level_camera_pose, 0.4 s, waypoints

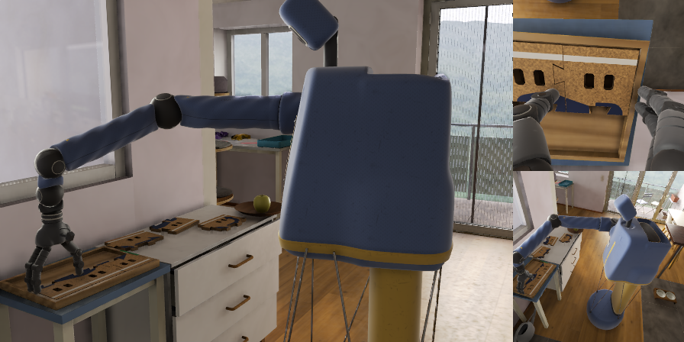R -616 598 1505, 1 100 0, -55 0 -83, 136, tips 0 -80 176, 15 78 178, -15 78 178. Base. Camera 653, 0 18 98, 100 1 0
R346650626501600500445500417136t500500500i500500500m500500500 B500500500

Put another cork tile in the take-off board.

R352645656501600499417500445136
